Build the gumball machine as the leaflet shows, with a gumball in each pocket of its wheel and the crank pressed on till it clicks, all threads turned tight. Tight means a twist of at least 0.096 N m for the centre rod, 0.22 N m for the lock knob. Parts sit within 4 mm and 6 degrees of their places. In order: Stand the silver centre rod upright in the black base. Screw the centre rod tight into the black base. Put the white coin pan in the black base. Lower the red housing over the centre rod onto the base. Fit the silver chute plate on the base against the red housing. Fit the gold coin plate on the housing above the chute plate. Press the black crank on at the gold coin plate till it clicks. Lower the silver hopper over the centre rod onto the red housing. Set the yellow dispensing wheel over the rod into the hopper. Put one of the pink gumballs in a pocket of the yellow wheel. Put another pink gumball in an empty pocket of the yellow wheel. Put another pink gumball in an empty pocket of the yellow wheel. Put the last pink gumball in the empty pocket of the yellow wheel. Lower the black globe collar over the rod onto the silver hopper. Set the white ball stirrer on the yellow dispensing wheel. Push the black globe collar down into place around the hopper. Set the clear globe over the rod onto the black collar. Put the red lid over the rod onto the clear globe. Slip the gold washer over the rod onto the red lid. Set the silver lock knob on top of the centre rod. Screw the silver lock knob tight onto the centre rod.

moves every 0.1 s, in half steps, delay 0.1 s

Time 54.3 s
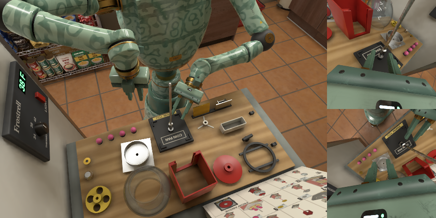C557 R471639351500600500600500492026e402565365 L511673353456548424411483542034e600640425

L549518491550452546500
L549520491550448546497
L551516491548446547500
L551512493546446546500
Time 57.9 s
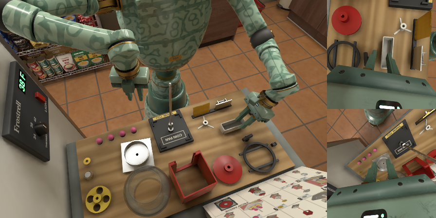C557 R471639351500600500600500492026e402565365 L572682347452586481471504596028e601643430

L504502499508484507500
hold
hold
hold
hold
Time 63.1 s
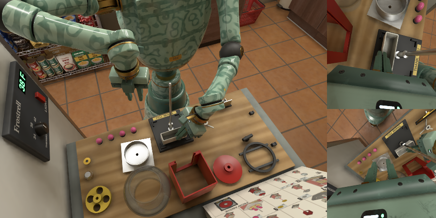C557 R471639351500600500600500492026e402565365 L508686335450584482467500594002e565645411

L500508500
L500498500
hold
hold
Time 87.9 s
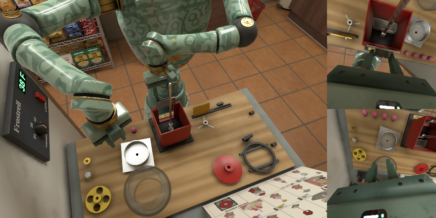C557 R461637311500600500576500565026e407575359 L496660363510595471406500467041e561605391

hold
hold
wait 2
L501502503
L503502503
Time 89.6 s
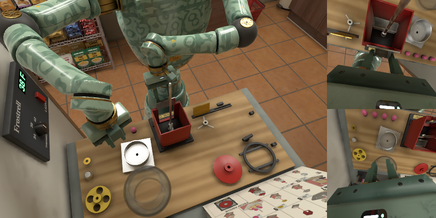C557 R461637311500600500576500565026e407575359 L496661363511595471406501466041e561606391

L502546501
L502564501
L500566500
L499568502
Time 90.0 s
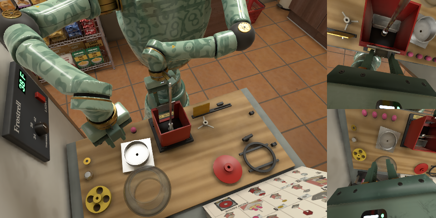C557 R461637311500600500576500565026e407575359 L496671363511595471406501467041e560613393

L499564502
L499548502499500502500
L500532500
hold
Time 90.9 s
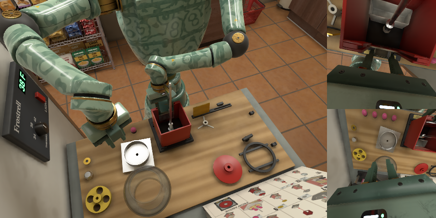C557 R461637310500600500576500565026e407575359 L496684363511595471406500467041e559621395

L500506500
L500508500
L498508499498500499500
L498508499
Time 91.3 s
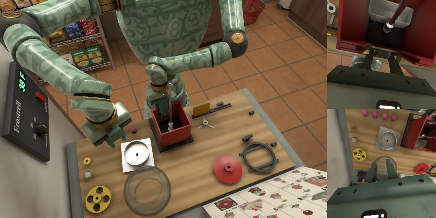C557 R461637311500600500576500565026e407575359 L496685363511595470406501467041e559621395

L500498500
hold
hold
hold
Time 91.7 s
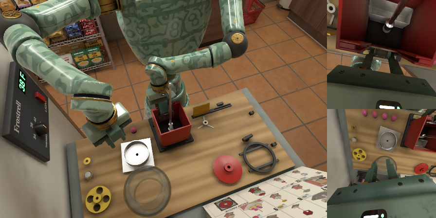C557 R461637310500600500576500565026e407575359 L496685363511595471406500467041e559621395

hold
hold
L500500500500500500510
hold
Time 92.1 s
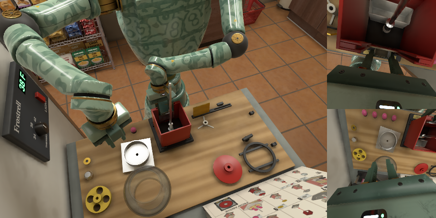C557 R461637311500600500576500565026e407575359 L496685363511595470406500467051e559621395

hold
hold
L498484506
L496456511
L495430515
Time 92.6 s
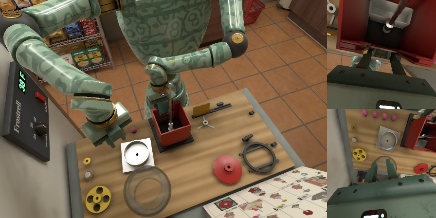C557 R461637310500600500576500565026e407575359 L495681364511595470406500467051e559619395

L496418518
L512414514500496500500
L542412507500492500500
R507504519502496501500 L571418494501490498500
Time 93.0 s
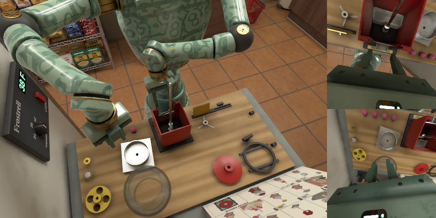C557 R461637311500600500576500565026e407575359 L498664367511595470407500464051e564607391

R518514550503486503500 L590430481503488499500
R527526580504478506504 L602442470503486499500
R532534603508472509500 L605450462500486500500e584472521
R535536612508470509500 L605456456500486500500e578482525
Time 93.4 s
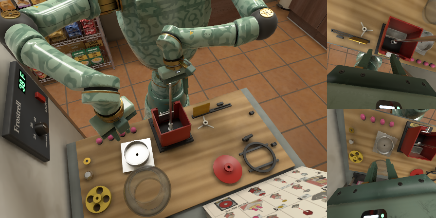C557 R466642325496600503567501575030e406576359 L518651361514595471410500456051e580597393

R538538615508468509500 L603460453500486500500e569482527
R540540616509466511505 L604460450501486498500e564484529
R543538615509466511500 L601462448501486498500
R548538612507466511503 L601464448500486500500
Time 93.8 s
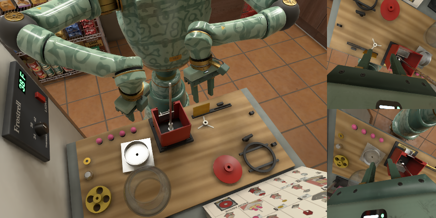C557 R473649345489599506550501587035e412576356 L537643352516595473414500449051e594594399

R551540609507466511500 L596466449498486499500
R559540603506466513500 L579472458498490499500
R569540594505466512500 L554480469499492497500
R579540582505466512505 L531488483
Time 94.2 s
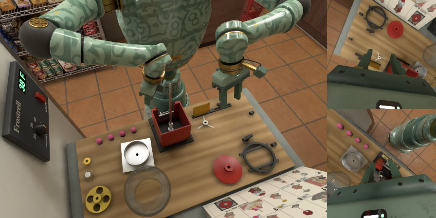C557 R484657367479598505527501596038e433577350 L555637343518595475419500442051e600592403

R591540569503464511500
R602540550503464511500 L502498501500500500500
R609538527501466511500
R615538503501468511500
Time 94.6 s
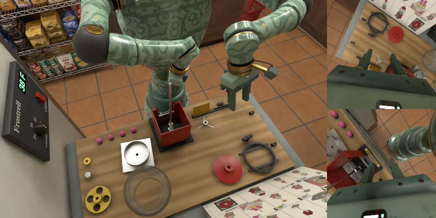C557 R504666380469595501502500600043e464584352 L557636341519595475420500441051e600592403

R617538483499466510500
R614534467497468510500
R608532457498470508500
R589526457498476506500
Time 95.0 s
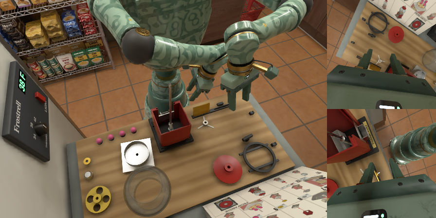C557 R530674374461592491476499597043e487594363 L557636341519595475420500441051e600592403

R561516467497482503500
R534508479497488501500
R514502490
hold
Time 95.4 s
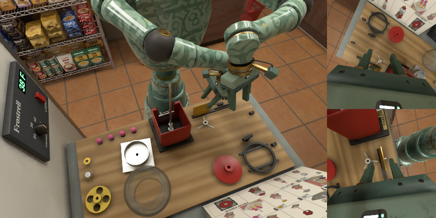C557 R539677370459590487468499595043e494599369 L557636341519595475420500441051e600592403

hold
hold
hold
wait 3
R492522499
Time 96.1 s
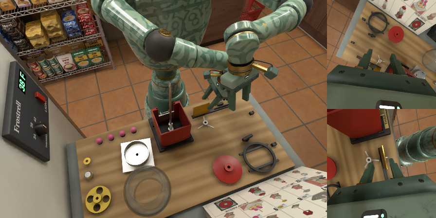C557 R539676370460591487468500595043e494599369 L557636341519595475420500441051e600592403

R486544498500498500500
R484548497
R489534496498498499500
R494518498
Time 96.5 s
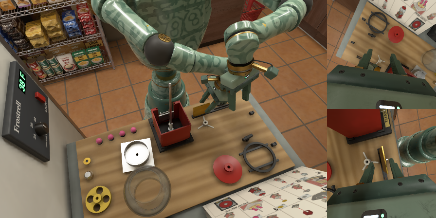C557 R536685369460591486467500594043e493604369 L557636341519595475420500441051e600592403

hold
R499500502
R499500502500500500460
R499500502500500500460
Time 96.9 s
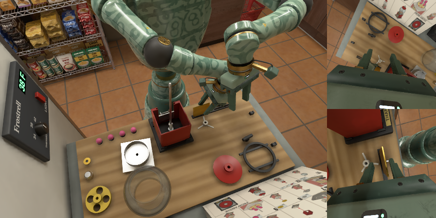C557 R536686369460591485466500594041e493605369 L557636341519595475420500441051e600592403

R499500502500500500474
hold
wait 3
R499498502502500501500
hold
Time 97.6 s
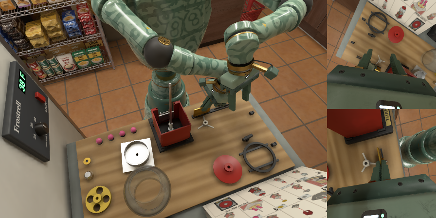C557 R536686369460591485466501594003e493605369 L557636341519595475420500441051e600592403

hold
R499472504
R496442507
R482418517
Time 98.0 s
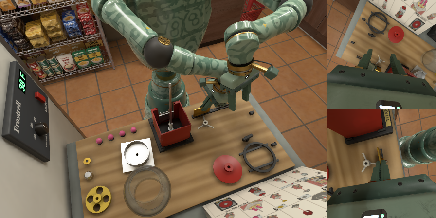C557 R536682369460591486466500594003e492601367 L557636341519595475420500441051e600592403

R465408524
R452402525
R443400520
R432406508e442422473 Le502500501
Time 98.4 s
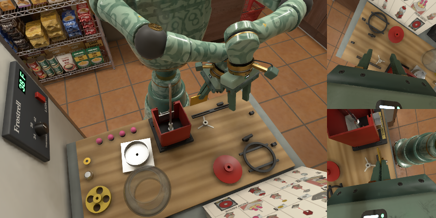C557 R529664374461591485466500594003e485583362 L557636341519595475419500441051e600592403

R425414493
R414436472499502502500
R407456455
R410484446501502503500
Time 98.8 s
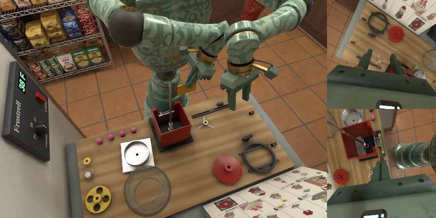C557 R513649371461591485467501594003e468572355 L557636341519595475419500441051e600592403

R419500445
R439506455
R462504473
R483502488
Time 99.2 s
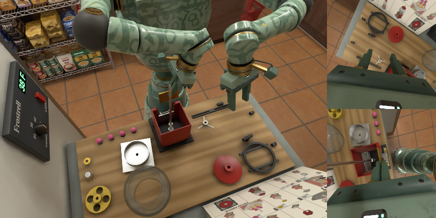C557 R498648361460591487467499594003e454572352 L557636341519595475419500441051e600592403

hold
hold
hold
hold
hold
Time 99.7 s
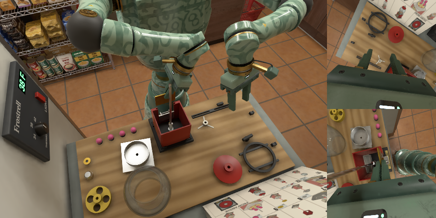C557 R497649360460591486467500594003e453572352 L557636341519595475420500441051e600592403

hold
R500512500e499518496
R500524500498498499500
R500520500
hold
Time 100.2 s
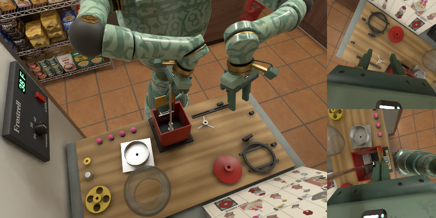C557 R497652360460591485466500594003e453576351 L557636341519595475419500441051e600592403

R499500502
hold
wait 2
R500500500
R500504500
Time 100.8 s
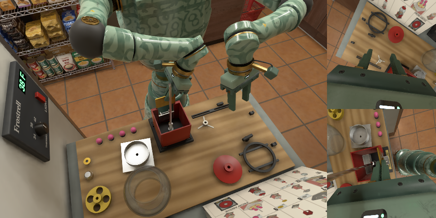C557 R497653360460591485466500594003e453576351 L557636341519595475420500441051e600592403

R499508502
R499510502
R499510502
R500510500
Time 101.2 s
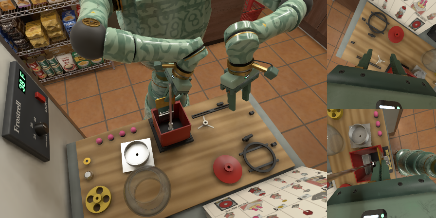C557 R497655360460591485466500594003e453578351 L557636341519595475420500441051e600592403

R500506500
hold
hold
R499528502
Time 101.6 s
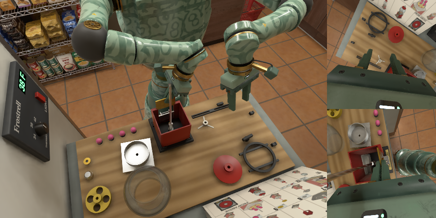C557 R497656360460591485466500594003e453578351 L557636341519595475420500441051e600592403

R499556502
R500560500
R500544500
R499522502
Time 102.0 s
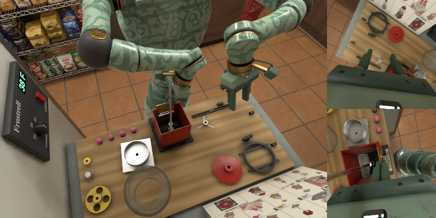C557 R497667360460590486466500594003e455587350 L557636341519595475420500441051e600592403

hold
hold
hold
hold
R500500500502500501500
